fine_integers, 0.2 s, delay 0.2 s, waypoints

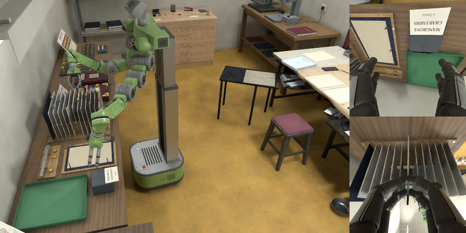R 549 -48 201, 7 70 -71, -99 10 0, 0, tips 18 -7 146, 18 6 146, -18 8 147, -18 -8 147. L 484 700 200, 28 -19 -94, 13 98 -16, 126, tips 18 74 147, 18 -74 147, -18 -74 147, -18 74 147. Base. Camera 401 1860 1208, -24 -77 -58, -95 31 -1
54876,-4785,20063,-16611,18400,6836,0,1843,-707,14566,1842,625,14586,-1842,793,14712,-1842,-842,14683,48441,69968,20020,1492,28328,-2520,12610,1842,7397,14659,1842,-7407,14654,-1842,-7407,14654,-1842,7401,14657,0,0,0

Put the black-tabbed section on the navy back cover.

54848,-5552,20185,-16537,18302,6874,10,1843,-483,14492,1842,343,14487,-1842,200,14501,-1842,-318,14474,48448,70010,19939,1499,28341,-2459,12610,1842,7401,14657,1842,-7408,14653,-1842,-7408,14653,-1842,7408,14653,-20,37,2
